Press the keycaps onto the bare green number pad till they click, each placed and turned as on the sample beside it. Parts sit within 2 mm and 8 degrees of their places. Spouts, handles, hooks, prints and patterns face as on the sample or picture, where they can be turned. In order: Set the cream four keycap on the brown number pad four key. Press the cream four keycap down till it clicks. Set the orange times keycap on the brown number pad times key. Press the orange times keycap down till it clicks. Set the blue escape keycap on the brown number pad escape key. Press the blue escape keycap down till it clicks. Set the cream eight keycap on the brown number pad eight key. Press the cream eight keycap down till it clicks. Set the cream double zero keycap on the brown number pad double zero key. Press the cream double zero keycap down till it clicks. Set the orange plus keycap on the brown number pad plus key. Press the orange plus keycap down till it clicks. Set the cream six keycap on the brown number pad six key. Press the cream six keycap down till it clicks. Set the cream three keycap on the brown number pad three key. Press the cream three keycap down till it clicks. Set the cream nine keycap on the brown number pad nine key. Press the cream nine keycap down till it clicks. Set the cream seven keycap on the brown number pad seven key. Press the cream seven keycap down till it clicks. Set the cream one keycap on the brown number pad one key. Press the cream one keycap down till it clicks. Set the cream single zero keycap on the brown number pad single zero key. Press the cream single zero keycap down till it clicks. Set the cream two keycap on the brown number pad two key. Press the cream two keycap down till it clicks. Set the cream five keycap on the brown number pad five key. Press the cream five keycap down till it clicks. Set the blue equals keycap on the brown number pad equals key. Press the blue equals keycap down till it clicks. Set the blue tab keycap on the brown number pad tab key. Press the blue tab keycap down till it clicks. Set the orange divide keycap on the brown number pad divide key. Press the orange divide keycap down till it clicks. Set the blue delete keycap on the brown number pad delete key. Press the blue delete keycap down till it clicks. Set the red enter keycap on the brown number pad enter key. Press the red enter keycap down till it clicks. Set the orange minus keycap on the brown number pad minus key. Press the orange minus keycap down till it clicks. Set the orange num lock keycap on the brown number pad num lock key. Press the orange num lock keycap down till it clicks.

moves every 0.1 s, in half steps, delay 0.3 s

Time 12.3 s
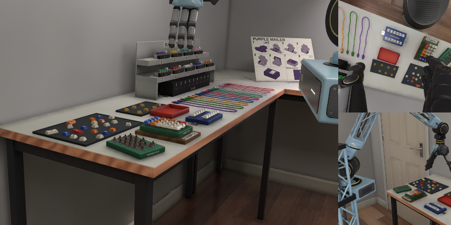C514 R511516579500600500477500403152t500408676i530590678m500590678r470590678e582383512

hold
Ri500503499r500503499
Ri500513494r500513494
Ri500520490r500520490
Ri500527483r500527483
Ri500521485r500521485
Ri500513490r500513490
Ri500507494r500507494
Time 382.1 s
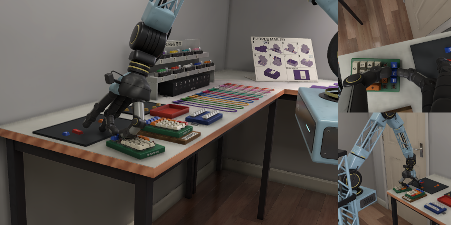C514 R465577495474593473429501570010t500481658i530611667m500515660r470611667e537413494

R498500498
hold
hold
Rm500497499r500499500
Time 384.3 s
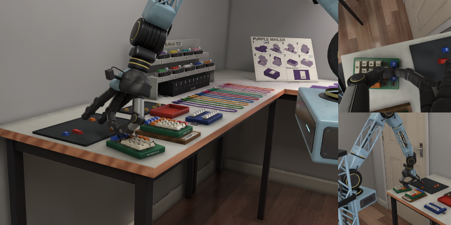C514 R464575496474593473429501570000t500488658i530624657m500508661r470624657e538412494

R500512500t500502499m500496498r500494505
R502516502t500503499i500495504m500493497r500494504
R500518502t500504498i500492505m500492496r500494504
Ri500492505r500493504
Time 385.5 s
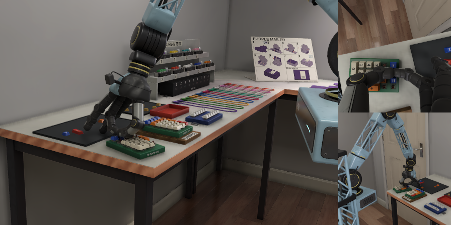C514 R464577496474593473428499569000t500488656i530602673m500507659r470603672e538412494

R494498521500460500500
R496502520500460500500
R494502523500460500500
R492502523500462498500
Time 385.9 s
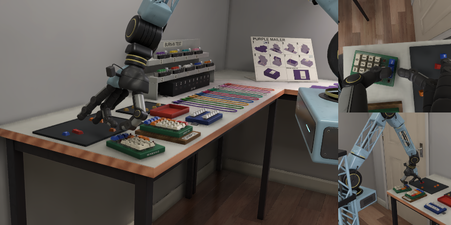C514 R464573498479593469417500556014t500480658i530620661m500518660r470620661e537413495

R494502521500462498500
R494502521500462500500
R494502521500460500500
R494500521500460500500
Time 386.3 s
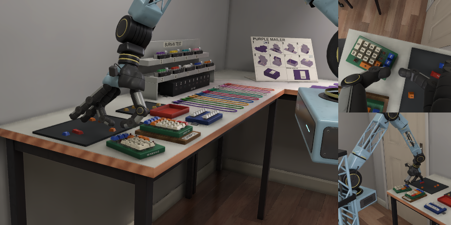C514 R463573503489593464405500530018t500478658i530624658m500519660r470625657e534417499

R493502519500460500500
R494502521500462500500
R494502523500462500500
R494502523500462498500
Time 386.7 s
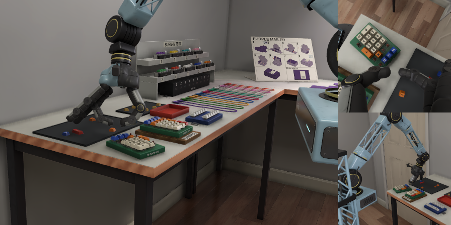C514 R461573507501593463400500498018t500478658i530624658m500519660r470625657e529422503

R496502522500460498500
R496502520500460500500
R494502521500462500500
R494502521500462500500
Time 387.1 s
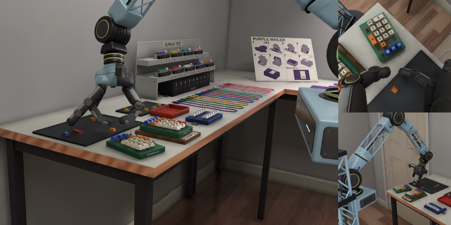C514 R460574512512593464404501471018t500478658i530624657m500519660r470625657e526427505

R494502521502460500500
R496502520502460500500e479516494
R494500521502462500500
R494502521500462498500
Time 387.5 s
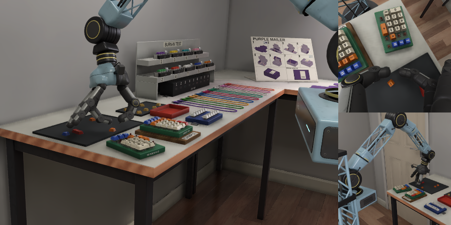C514 R460574516520593468414501448018t500478658i530624657m500519660r470625657e523430507

R494502521500460498500
R494502523500460500500
R496502520502462500500
R496504520502466500500
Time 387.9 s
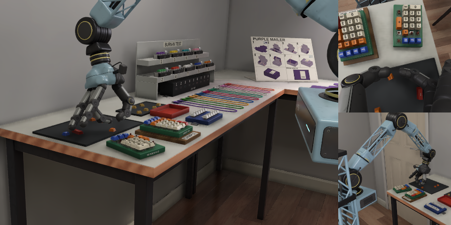C514 R459574520528593475432501427018t500478658i530624657m500519660r470625657e520433506

R495506516500470500500
R497512510500478500500
R498516506502486500500
R498514502
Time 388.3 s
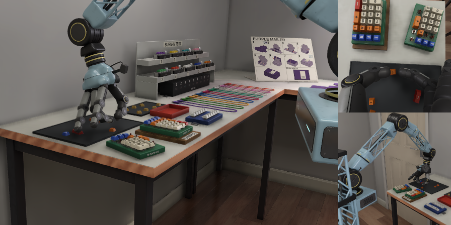C514 R458575525535593485457502410018t500478658i530624657m500519660r470625657e517437506

R498506502500498500500
R500502500
hold
hold
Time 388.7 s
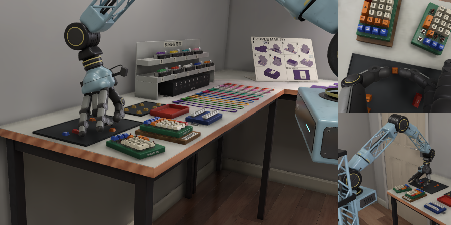C514 R457578527536593489465502406018t500478658i530624657m500519660r470625657e516438507

hold
R502504498498498502500
R502510496
R502520496496498502500
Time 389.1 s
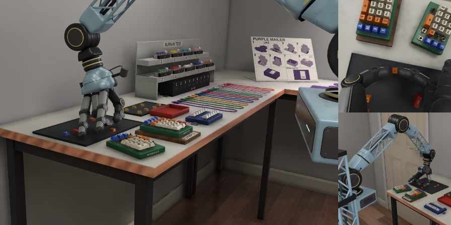C514 R457578526536593488465502406018t500478658i530624657m500519660r470625657e516439507

R500526496496498500500
R502522500
R500512500
Rr500498502
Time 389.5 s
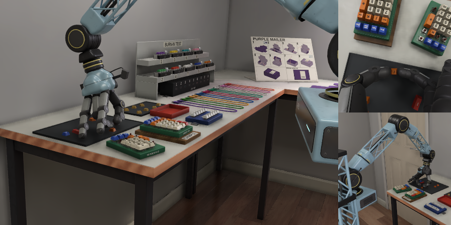C514 R457580526535593488466500406018t500478658i530624657m500519660r470625657e515439507

R500506498
hold
Rr500497503
Rt500501501m500498500r500497502
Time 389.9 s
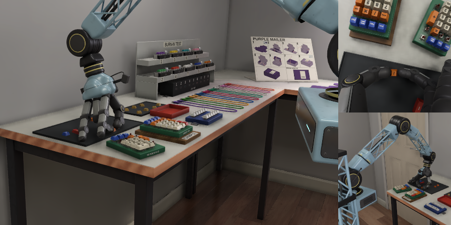C514 R457583526534593485467497406018t500478657i530624657m500519660r470626655e515441509

Rt500504501m500495500r500498502
hold
Rt500504500m500495500
Rt500503500m500495500
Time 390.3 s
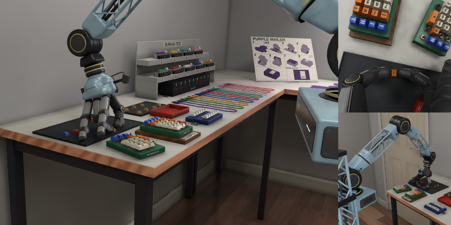C514 R457583526534593485467497406016t500479657i530624657m500519660r470626655e515441509

R500506498t500500499i500499500m500497498r500497503
Ri500497503r500495505
Ri500495504r500493506
Ri500492506m500498499
R500512498504500498500t500501500i500494505r500492507
